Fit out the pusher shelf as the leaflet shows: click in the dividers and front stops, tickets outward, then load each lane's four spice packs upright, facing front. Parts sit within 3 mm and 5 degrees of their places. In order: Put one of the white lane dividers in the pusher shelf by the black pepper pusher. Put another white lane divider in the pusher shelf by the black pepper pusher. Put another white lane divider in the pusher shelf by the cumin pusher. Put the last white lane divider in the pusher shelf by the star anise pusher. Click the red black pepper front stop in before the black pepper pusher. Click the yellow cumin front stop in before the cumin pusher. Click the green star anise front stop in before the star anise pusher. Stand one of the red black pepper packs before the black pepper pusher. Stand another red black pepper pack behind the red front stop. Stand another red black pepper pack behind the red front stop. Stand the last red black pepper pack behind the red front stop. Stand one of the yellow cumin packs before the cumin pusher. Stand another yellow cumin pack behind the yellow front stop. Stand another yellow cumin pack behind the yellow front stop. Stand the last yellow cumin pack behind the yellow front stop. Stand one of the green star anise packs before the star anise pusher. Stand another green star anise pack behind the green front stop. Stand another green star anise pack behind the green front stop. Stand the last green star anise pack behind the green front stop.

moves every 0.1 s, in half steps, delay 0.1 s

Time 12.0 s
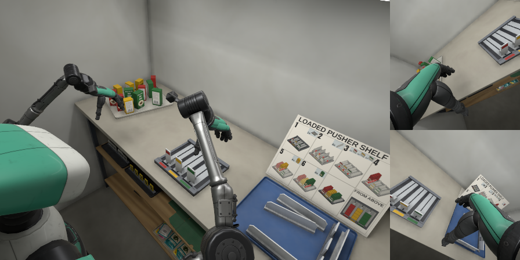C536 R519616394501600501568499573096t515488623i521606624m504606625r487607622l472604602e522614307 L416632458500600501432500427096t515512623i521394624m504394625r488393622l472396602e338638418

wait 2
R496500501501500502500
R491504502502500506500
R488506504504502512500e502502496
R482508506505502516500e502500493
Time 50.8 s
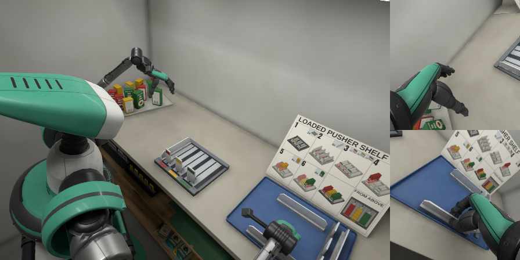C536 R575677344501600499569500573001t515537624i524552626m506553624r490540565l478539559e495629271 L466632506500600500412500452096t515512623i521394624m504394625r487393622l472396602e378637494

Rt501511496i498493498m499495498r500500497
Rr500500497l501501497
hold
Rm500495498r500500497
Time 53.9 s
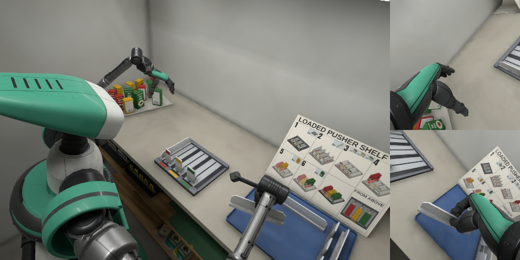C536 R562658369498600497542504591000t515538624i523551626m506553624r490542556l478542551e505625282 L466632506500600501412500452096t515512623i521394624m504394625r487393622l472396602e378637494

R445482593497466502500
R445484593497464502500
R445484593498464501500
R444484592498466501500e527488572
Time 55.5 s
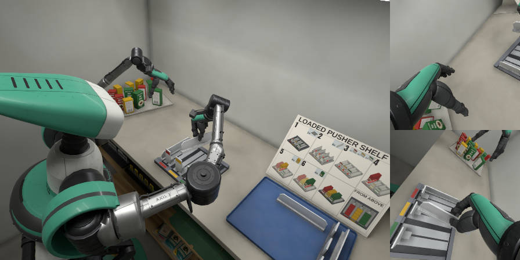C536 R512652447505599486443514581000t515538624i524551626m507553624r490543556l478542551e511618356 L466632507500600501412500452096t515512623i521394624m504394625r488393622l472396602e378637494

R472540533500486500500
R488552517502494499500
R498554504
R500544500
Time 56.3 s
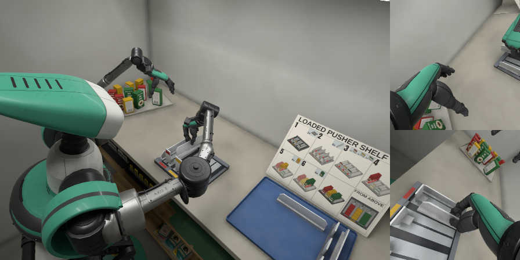C536 R506667456508599486434515574000t515538624i524551626m507553624r490543556l478542551e507626365 L466632507500600500412500452096t515512623i521394624m504394625r488393622l472396602e378637494

hold
hold
hold
R485506484e513496478
R473514468502498499500
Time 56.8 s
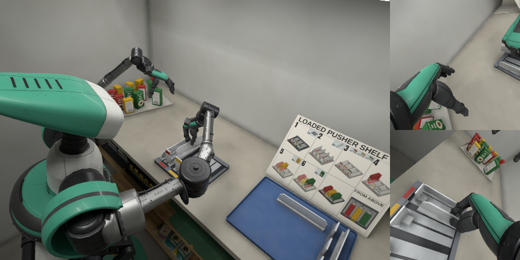C536 R506668456508599486434515574000t515538624i524551626m507553624r490543556l478542551e507626365 L466632507500600500412500452096t515512623i521394624m504394625r488393622l472396602e378637494

R470516463
R472516469
R482516483t502510497m499494497
R495516496
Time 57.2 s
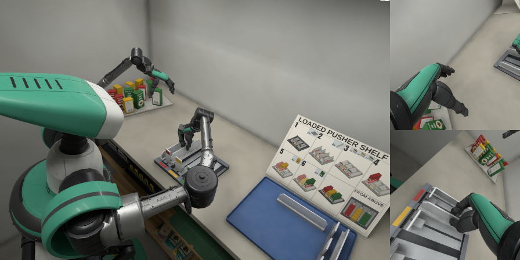C536 R500671449509599487434515573000t515538624i524551626m507553624r490543556l478542551e511627357 L466632506500600500412500452096t515512623i521394624m504394625r488393622l472396602e378637494

R498512501
R501510502
R502508503
R504508505
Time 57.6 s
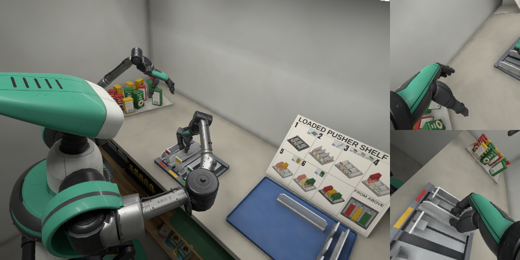C536 R499674449508599487434515573000t515537624i524551626m506552624r490543556l478542551e512629356 L466632507500600500412500452096t515512623i521394624m504394625r487393622l472396602e378637494

R501508502500500497500
R499508498504500495500
R496504501
R494502502503500500500
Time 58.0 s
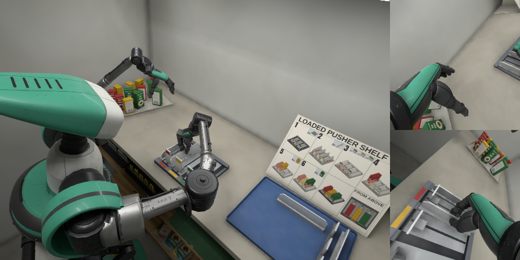C536 R500676449510599488434516573000t515537624i524551626m506552624r490543556l478542551e512629356 L466632507500600500412500452096t515512623i521394624m504394625r487393622l472396602e378637494

R499500498510500510500
R507500492519500518500
R513502488521502522500
R512504486520500520500e513528460
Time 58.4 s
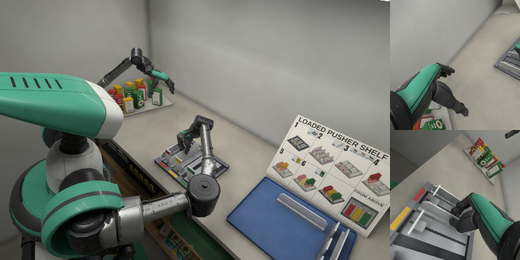C536 R499676449504600496433506574000t515537624i524551626m506552624r490543556l478542551e513633352 L466632507500600500412500452096t515512623i521394624m504394625r487393622l472396602e378637494

R508504491512500513500e507518472
R505504496505500506500
R502504499502500503500
hold
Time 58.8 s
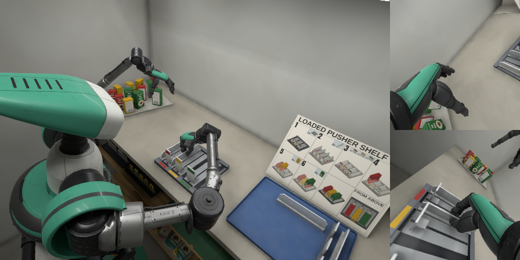C536 R501676448494600506433492574000t515537624i524551626m506552624r490543556l478542551e515637347 L466632506500600501412500452096t515512623i521394624m504394625r488393622l472396602e378637494

hold
R500506500499500498500t502514495m499493496l500500501
R498510501496500498500t503524490i497489495m499488493r500500501
R498516501t504531485i496486493m498485491
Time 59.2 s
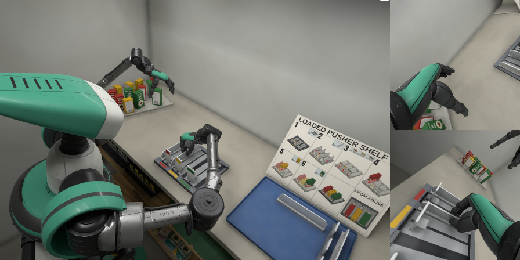C536 R501677448494600506434491574000t515537624i524551626m506552624r490543556l478542551e515637346 L466632506500600501412500452096t515512623i521394624m504394625r487393622l472396602e378637494

R500520500i496486493
R499526498499500498500t504531485i496486493m496484491r500500499
R500528500i497485493l501500499
R500528500t505532484i498483492m498487493
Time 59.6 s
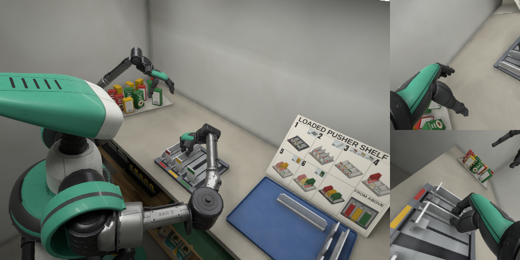C536 R500677448494600506434492574000t514538623i520551625m507552623r490543557l478542552e515637347 L465632506500600501412501452096t515512623i521394624m504394625r487393622l472396602e378637494

R501526502
R500516500
R500504500
R500494500
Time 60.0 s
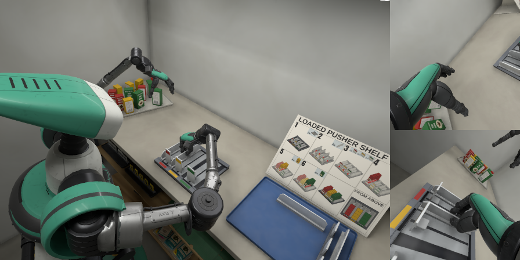C536 R500677448495600506434492574000t514538623i525550625m503552623r490543556l478542551e515637347 L465632506500600501412500452096t515512623i521394624m504394625r487393622l472396602e378637494

R500486500
R500484500
hold
hold
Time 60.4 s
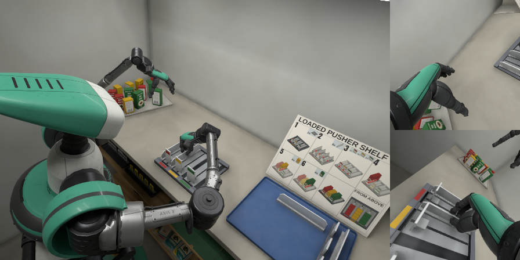C536 R501677448495600504433493574000t514538623i526550625m503552624r490543556l478542551e515637347 L466632507500600500412500452096t515512623i521394624m504394625r488393622l472396602e378637494

R500492500t504525489i495488494m502488493
R500498500t501509497i498496498m501496498
R500500500t500499500i500501500m501501500
R500498500t500499500i500502500m500502500
R500492500t500499500i500502500m500502500
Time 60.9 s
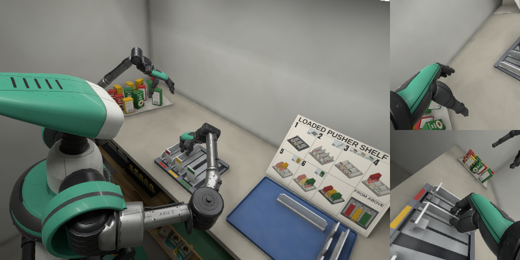C536 R501677448495600505434493574000t514537624i525551625m502552624r490543556l478542551e515637347 L466632506500600501412500452096t515512623i521394624m504394625r487393622l472396602e378637494

R499484498t500499500i500502500m499502500
R499474498t500495499i500507500m500506500r500499501l500499501
R499466498t500492500i500511500m501508501r500499502e502478503
R500458500t501495500m503507501r500498506l500499504e502472503
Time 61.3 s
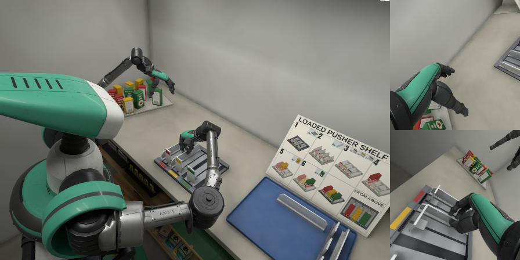C536 R501673448495600505434493574006t514534624i526554625m502556624r490543556l478542551e515636347 L466632507500600500412500452096t515512623i521394624m504394625r487393622l472396602e378637494

R502450499i499506501r500499504l501497505
R500444500i498502500m502502500r500497504l501498506
R500440500m502501500r500498503
R499442498m502501500r500499503l500501503
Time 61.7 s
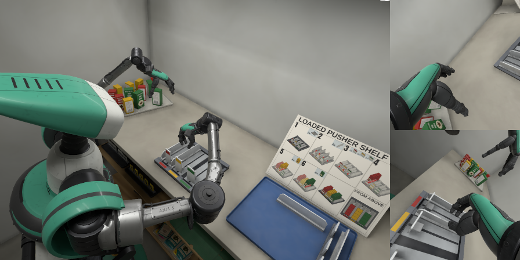C536 R501663448495600505434493574019t515529624i525564626m504563625r490540561l479539556e515630348 L466632507500600500412500452096t515512623i521394624m504394625r488393622l472396602e378637494

R499444498r500500502l500500502
R500454500r500500502
R500466500r500501502
R500482500
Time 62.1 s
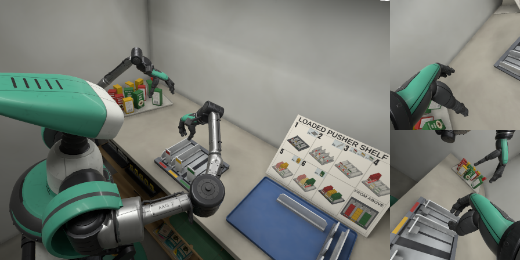C536 R501651448495600505434493574020t515529624i523564625m506564625r490539564l478539559e515625349 L466632506500600501412500452096t515512623i521394624m504394625r487393622l472396602e378637494

hold
R500498500
Re500492500
hold
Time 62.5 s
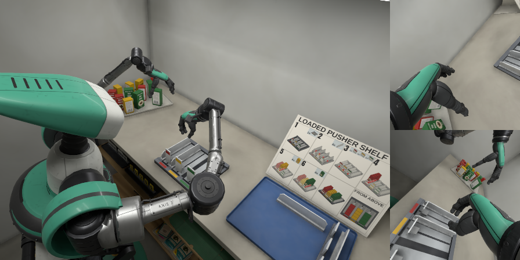C536 R501649448495600505434493574020t515529624i523564625m506564625r490540566l478539559e514624350 L466632506500600500412500452096t515512623i521394624m504394625r487393622l472396602e378637494

hold
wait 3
R502502499
hold
hold
